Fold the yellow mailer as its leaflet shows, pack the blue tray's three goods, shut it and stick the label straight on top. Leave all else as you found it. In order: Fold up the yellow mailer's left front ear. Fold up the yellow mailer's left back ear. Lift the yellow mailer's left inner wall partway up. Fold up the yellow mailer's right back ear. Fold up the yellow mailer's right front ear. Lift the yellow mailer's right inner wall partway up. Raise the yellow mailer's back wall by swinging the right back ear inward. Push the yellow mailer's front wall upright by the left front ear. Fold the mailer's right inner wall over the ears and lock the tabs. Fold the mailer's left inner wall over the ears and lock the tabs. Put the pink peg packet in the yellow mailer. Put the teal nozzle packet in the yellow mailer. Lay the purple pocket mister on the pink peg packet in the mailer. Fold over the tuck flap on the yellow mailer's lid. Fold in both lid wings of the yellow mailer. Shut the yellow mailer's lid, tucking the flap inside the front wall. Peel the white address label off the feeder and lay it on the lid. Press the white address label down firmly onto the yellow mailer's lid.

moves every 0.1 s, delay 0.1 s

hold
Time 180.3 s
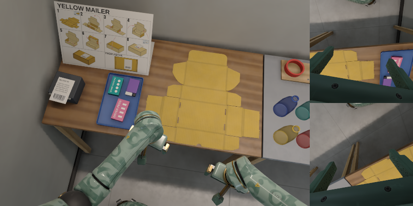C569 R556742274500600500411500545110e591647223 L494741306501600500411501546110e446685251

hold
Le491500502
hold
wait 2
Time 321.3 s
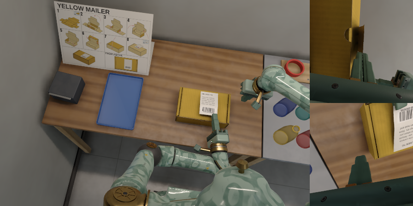C569 R588764358484599503403483516000e636690299 L561771344497506600517402506000e493750297

R439510514 L499500498
R448514512
R458518510
R475521506
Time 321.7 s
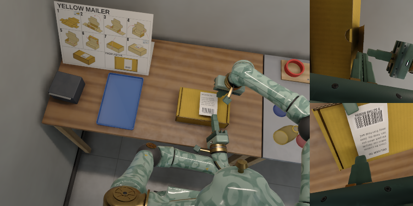C569 R562769365484599502403484516000e611697308 L561771343497506600517402506000e493751296

R490520502
R499513500
hold
hold
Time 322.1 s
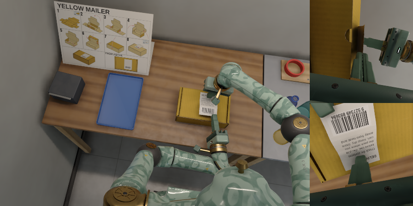C569 R557775366484599503403483516000e607701308 L561771344497506600517402507000e492750296

R500507500
R500509500
hold
L500498499501500500510
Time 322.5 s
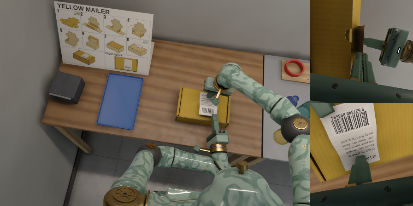C569 R557775366484599503403483516000e607701308 L561771344497506600517402507000e492750296

L500496499501500500506
L500494497
L497494490500499500504
R500509499 L492494481500499500510e492506494
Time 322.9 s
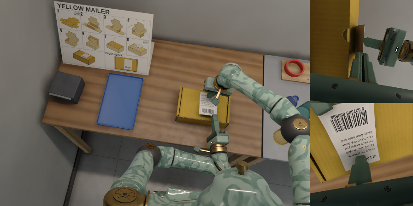C569 R557775366484599503403483516000e607701308 L561770342497505600517402506002e492751296

L480491479
L467487482500500500505
L455483486
L449480488500500500510
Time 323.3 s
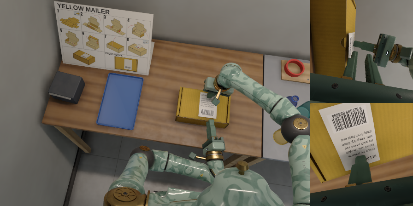C569 R557775366484599504403483516000e607701308 L551765334497506600517402507017e479754294

L448479489e450497498
L451481489e454495497
L468488494e471496497
L487495499
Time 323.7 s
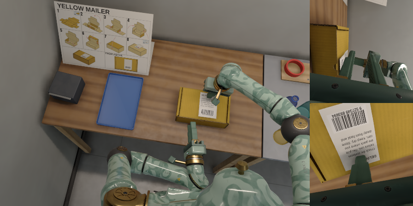C569 R557775366484599504403483516000e607701308 L530757329498506600517402507027e461752293

hold
hold
hold
hold
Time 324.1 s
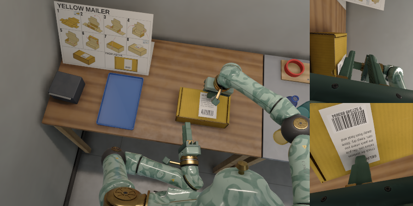C569 R557775366484599504403483516000e607701308 L529757329497506600517402506027e461752293

hold
L500501502
hold
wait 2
R500501500e498497501
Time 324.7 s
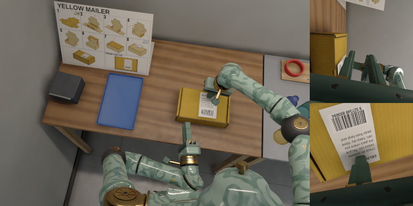C569 R557775366484599504403483516000e607701308 L529757329497506600517402506027e461752293

R500493498
R498490488
R497493477
R497501476
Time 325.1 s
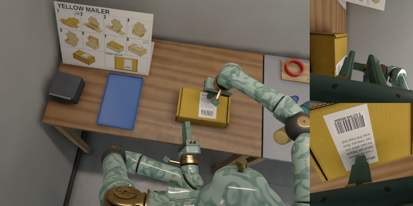C569 R557773362484599503403484516000e611697308 L529757330497506600517402506027e461752293

R498509482
R499513490
R500512496
R500509498
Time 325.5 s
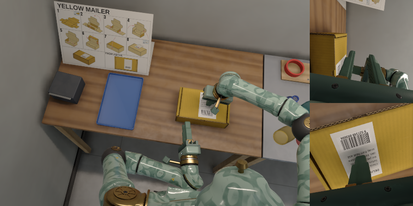C569 R556775357484599504403483516000e614697307 L529757330497506600517402506027e461752293

hold
L500500501
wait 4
R500507498
R500500498
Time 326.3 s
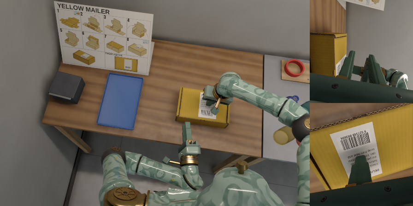C569 R556775357484599504403483516000e614697307 L529757330497506600517402506027e461752293

R499493496
R497491487
R496492477
R497501476
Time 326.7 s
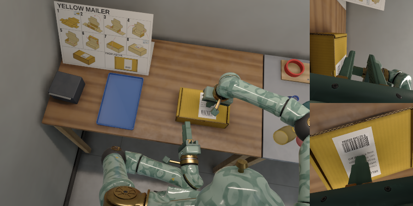C569 R555773354484599503403483516000e615696307 L529757330497506600517402506027e461752293

R498509482
R499513491
R499512497
R500509499
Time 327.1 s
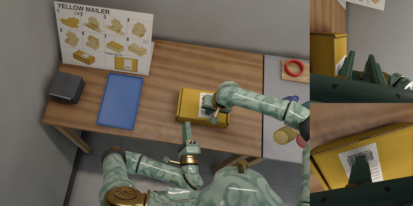C569 R555776348484599504403483516000e618695306 L529757330497506600517402506027e461752293

hold
hold
hold
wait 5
R501493498e502492500
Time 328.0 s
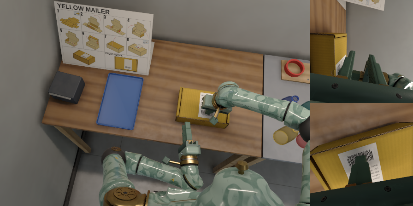C569 R555776348484599504403483516000e618696306 L529757330497506600517402506027e461752293

R506478497499500500514e508482499
R521468495e522477494
R537470490499500501517e536479487
R549475488
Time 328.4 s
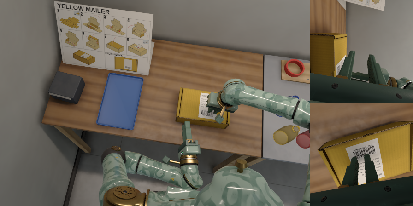C569 R562766345483599503403483516029e627687303 L529757330497506600517402506027e461752293

R555478487500499500515
R557479487
R553480486
R534487491499500500500
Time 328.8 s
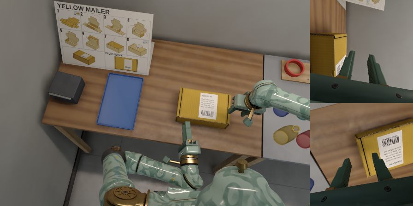C569 R585757340483598504403483516044e646682292 L529757330497506600517402506027e461752293

R514495497
hold
hold
R500499499
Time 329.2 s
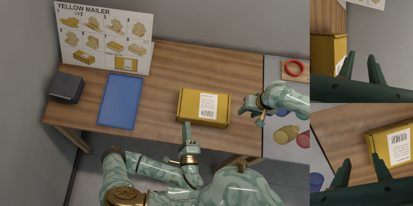C569 R588756339483599503403483516044e649682290 L529757330497506600517402506027e461752293

R500499499
hold
hold
hold
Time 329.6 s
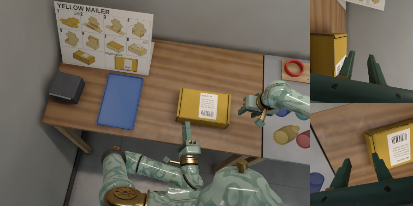C569 R588756339483599503403483516044e649682290 L529757330497506600517402506027e461752293

hold
hold
hold
hold
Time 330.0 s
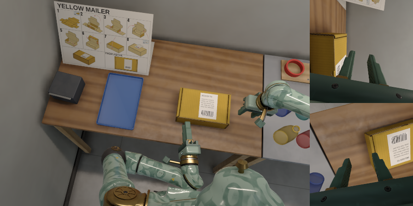C569 R588756339483599503403483516044e648682290 L529757330497506600517402506027e461752293

done
